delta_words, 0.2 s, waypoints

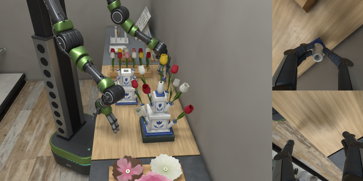R -146 783 813, -1 100 1, 85 1 -52, 126, tips 0 -75 146, 12 74 147, -12 74 147. L 228 806 1393, 1 100 0, 74 -1 67, 24, tips 0 22 146, 12 -17 146, -12 -20 147. Base. Camera 873, 1 57 82, 100 -2 0

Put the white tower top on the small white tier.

R right 0 L up 1 close 17t500492497i500504499m500506498 B500500500
